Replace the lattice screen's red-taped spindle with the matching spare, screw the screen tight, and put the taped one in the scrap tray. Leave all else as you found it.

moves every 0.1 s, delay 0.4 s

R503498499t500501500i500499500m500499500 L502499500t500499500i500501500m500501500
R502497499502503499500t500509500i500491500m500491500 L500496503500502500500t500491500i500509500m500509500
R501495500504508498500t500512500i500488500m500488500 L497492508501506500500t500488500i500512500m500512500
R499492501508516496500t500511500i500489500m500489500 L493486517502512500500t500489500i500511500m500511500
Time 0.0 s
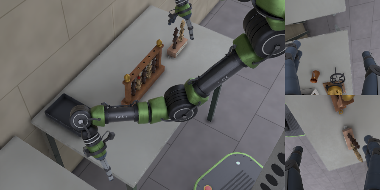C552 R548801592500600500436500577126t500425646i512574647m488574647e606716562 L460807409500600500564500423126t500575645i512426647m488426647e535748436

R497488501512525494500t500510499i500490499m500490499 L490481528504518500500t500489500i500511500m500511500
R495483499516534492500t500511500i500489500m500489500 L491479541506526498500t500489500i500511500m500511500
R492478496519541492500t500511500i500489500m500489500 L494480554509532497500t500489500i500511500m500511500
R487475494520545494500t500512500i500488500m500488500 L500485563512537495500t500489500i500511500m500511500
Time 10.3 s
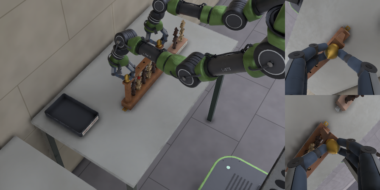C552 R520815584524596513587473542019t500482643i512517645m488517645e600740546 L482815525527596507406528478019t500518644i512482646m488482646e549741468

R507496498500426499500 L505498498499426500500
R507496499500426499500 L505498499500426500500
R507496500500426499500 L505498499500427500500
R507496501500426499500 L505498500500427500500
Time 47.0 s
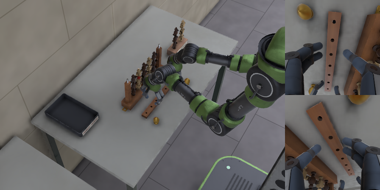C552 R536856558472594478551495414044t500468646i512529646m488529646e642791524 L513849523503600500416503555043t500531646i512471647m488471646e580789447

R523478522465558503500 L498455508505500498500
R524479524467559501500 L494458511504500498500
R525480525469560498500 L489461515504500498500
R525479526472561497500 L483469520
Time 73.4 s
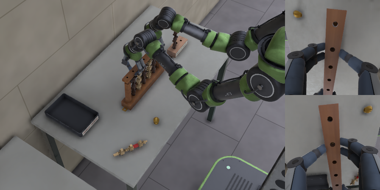C552 R513816572503600498583496445023t500480644i512521646m488521646e607775535 L490816537503600498416504555024t500520644i512480646m488479646e561775466

R501506499 L501506499
R501507499 L501506499
R501507500 L501507500
R501507500 L501507500
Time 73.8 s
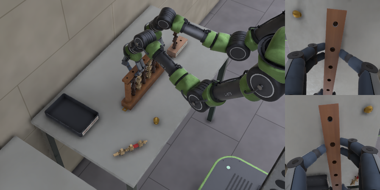C552 R513818572503600498583496445023t500480644i512521646m488521646e607775535 L490818537503600498416504555024t500520644i512480646m488479646e561775466

R501506500t500525489m500475489 L501506500
R501505499 L501505499
R501504499 L501504499t500476490i500524490
hold
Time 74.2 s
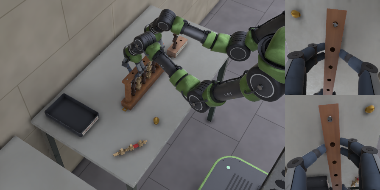C552 R513820573503600498583496445023t500480644i512521646m488521646e607775535 L490820537503600498416504555023t500520644i512480646m488479646e561775465

hold
Rt500520492i500481492m500481492 Lt500481493i500518494m500517494
Rt500507498i500493498m500493498 Lt500493498i500506498m500506498
Rt500499500i500501500m500501500 Lt500501500i500499500m500499500
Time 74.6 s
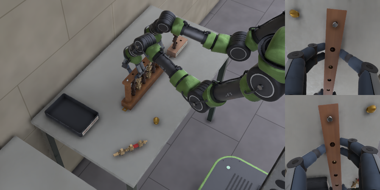C552 R513822573503600498583497445023t500480644i512520646m488520646e608775535 L490822537503600498416504555024t500520644i512480646m488480646e562775465

Rt500498500i500502500m500502500 Lt500502500i500498500m500498500
Rt500497500i500503500m500503500 Lt500503500i500497500m500497500
Rt500497500i500504500m500504500 Lt500503500i500496500m500496500
Rt500492500i500507500m500507500 Lt500508500i500492500m500493500
R502498499t500493501m500506501
hold
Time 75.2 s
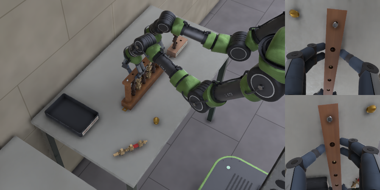C552 R513822572503600498583496445028t500477644i512523646m488523646e608775535 L490822537503600498416504555028t500523645i512478646m488478646e562775465

hold
Rm500501500 Lt500501500
R501498500t500499500 L501498500t500500501m500499501
R501496500 L501496500t500500501
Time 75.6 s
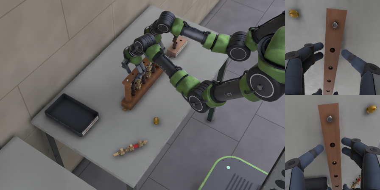C552 R513822572503600498583496445042t500470645i512529646m488529646e608775535 L490822537503600498416504555042t500530645i512471646m488471646e562775465

R501488500 L501488499
R502479499 L502480498501499500500
R510470496501501503500 L504471495505493497500
R522467492501501505500 L507468490511484493500
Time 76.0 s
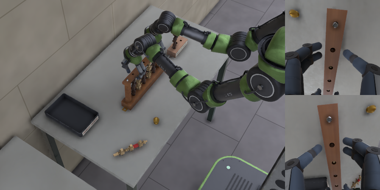C552 R513822572503600498583496445044t500469645i512530646m488530647e608775535 L490822537503600498416504555045t500531645i512469646m488470647e562775465

R540477487502502508500 L511475483519471487500
R553491483502502509500 L516486477526459481500
R560509482500503506500 L519496473529452477500
R558524484498503501500 L520499472530449474500
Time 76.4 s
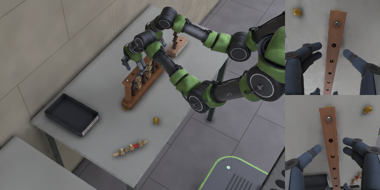C552 R516813572500600499583499444045t500468645i512530646m488530647e610777534 L491814536506600504412503548045t500531646i512469646m488469647e562776464

R550539488495503495500 L520503473529448472500
R541550493494504490500 L519505474527448471500
R535555495493504487500 L519509476525448469500
R533557496492504486500 L518512477523448468500
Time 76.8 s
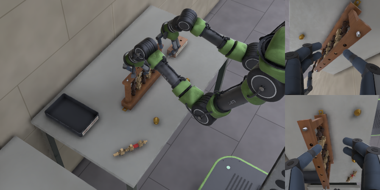C552 R537815566493600499581505442045t500468645i512530646m488530647e630788528 L498810527517586549403523494045t500531646i512469646m488469647e568784451

R532555496492504486500 L518515478521447466500
R530550497493504487500 L517518479518447465500
R523539497494503489500 L517522481515447465500
R516527498496503492500 L515526483512447464500
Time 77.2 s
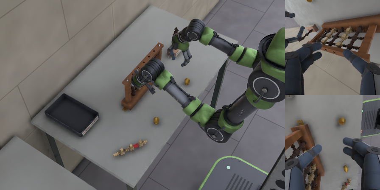C552 R548832564505600492578491438045t500468645i512530646m488530647e638790525 L504812521506564577431558457045t500531646i512469646m488469647e581790437

R509515499 L514529484510446464500
L513530485507445464500
L513531485503445465500
L513531485500444465500
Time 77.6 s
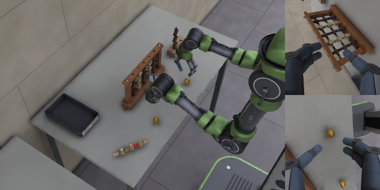C552 R557847563519597483573475437045t500468645i512530646m488530647e639790526 L509819514476551583496585447045t500531646i512469646m488469647e593793429

L513531485496444466500
L512531485493444466500
L511530486490445467500
L510529487487447469500
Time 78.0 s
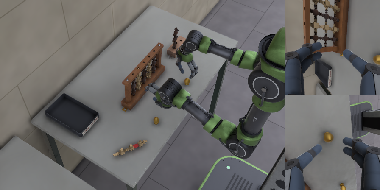C552 R558849563520596483572474436045t500468645i512530646m488530647e639790526 L513831509451562561561575473045t500531646i512469646m488469647e597793426

L508524489485453473500
L507519491485461477500
L505513493487471482500
L503509495490481487500
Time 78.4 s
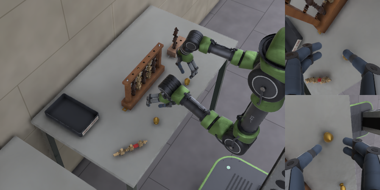C552 R558849563520596483572474436045t500468645i512530646m488530647e639790526 L516842503453587519588543519045t500531646i512469646m488469647e591793432

L502504497494489493500
hold
L501500499
hold
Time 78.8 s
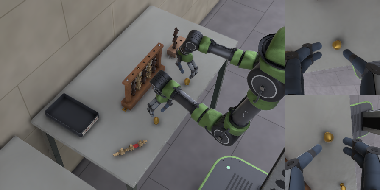C552 R558849563520596483572474436045t500468645i512530646m488530647e639790526 L519848500474596489583528548045t500531646i512469646m488469647e582790440

hold
hold
R501507500 L500507499t500499500m500501500
R502515500t500504499i500497500m500496499 L499516499t500496499i500503500m500504499
R502524500t500502500i500499500m500498500 L499524499t500498500i500502500m500502500
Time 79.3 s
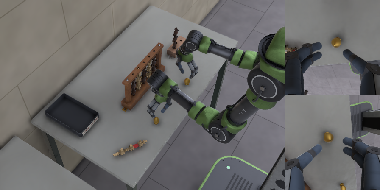C552 R558849563520596483572474436045t500468645i512530646m488530647e639790526 L519849500477596486582527551045t500531646i512469646m488469647e581790441

R502528499t500506499i500496499m500495499 L499528499t500495499i500503500m500504499
R501527499t500499501i500501501m500501501 L500527499t500501500i500501500m500499500
R501522499t500499501i500500501 L501522499m500499500
R501514500i500501501m500502501 L501513499
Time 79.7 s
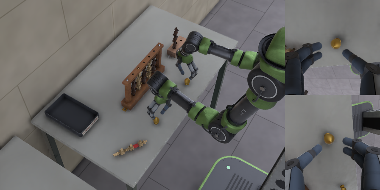C552 R558854563520596483572474436041t500471645i512528646m488528646e639790526 L518854500477596486582527551041t500529645i512471646m488472647e581790441

hold
hold
Rt500505500i500495500m500495500 Lt500496500i500504500m500504500
Rt500512500i500488500m500487500 L501500500t500489500i500512500m500512500
